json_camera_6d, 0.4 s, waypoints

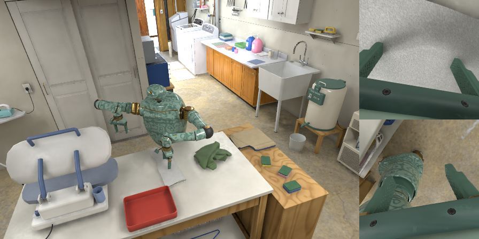R -473 96 1882, 7 85 51, -95 -11 31, 80. L -96 319 1706, -4 88 48, -35 -46 82, 110. Base. Camera 1162, -8 -86 -51
{"right": {"position": [-0.473, 0.096, 1.882], "rotation": [-0.316, 0.508, -0.801, -0.946, -0.105, 0.307], "gripper": 0.080}, "left": {"position": [-0.096, 0.319, 1.706], "rotation": [-0.934, 0.137, -0.329, -0.354, -0.457, 0.816], "gripper": 0.110}, "base": [0.000, 0.000, 0.000]}

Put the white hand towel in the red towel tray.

{"right": {"position": [-0.474, 0.096, 1.882], "rotation": [-0.317, 0.508, -0.801, -0.946, -0.105, 0.307], "gripper": 0.080}, "left": {"position": [-0.096, 0.323, 1.709], "rotation": [-0.934, 0.137, -0.329, -0.354, -0.457, 0.816], "gripper": 0.110}, "base": [0.000, 0.000, 0.000]}
